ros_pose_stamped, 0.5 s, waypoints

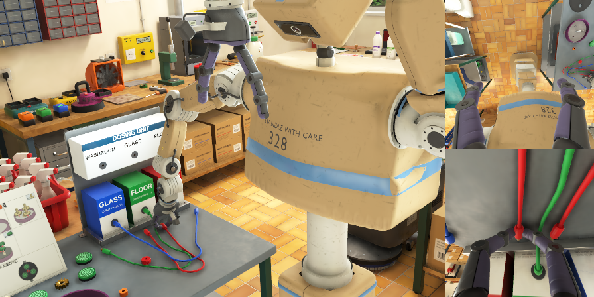R 51 -695 815, -10 -48 -87, 98 -21 0, 9, tips 0 -15 145, 0 11 146. L 340 66 1463, 0 0 -100, 0 -100 0, 126, tips 0 75 146, 0 -74 147. Base. Camera 820 631 1660, -59 -73 -35, -76 65 -7
right_pose: {position: {x: 0.0510, y: -0.6945, z: 0.8155}, orientation: {x: 0.752, y: 0.608, z: -0.197, w: 0.162}}
right_gripper: {position: 0.0092}
right_thumb: {thumb_x: 0.0000, thumb_y: -0.0147, thumb_z: 0.1452}
right_index: {index_x: 0.0000, index_y: 0.0111, index_z: 0.1455}
left_pose: {position: {x: 0.3401, y: 0.0655, z: 1.4627}, orientation: {x: -1.000, y: 0.000, z: 0.002, w: 0.001}}
left_gripper: {position: 0.1261}
left_thumb: {thumb_x: 0.0000, thumb_y: 0.0746, thumb_z: 0.1460}
left_index: {index_x: 0.0000, index_y: -0.0741, index_z: 0.1465}
base: {forward: 0.0000, left: 0.0000, turn_left: 0.000}

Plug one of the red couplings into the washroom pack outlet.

right_pose: {position: {x: 0.0455, y: -0.6922, z: 0.8306}, orientation: {x: 0.747, y: 0.616, z: -0.193, w: 0.161}}
right_gripper: {position: 0.0000}
right_thumb: {thumb_x: 0.0000, thumb_y: 0.0209, thumb_z: 0.1224}
right_index: {index_x: 0.0000, index_y: -0.0364, index_z: 0.1071}
left_pose: {position: {x: 0.3408, y: 0.0641, z: 1.4628}, orientation: {x: -1.000, y: 0.000, z: 0.001, w: 0.001}}
base: {forward: 0.0002, left: 0.0000, turn_left: 0.000}
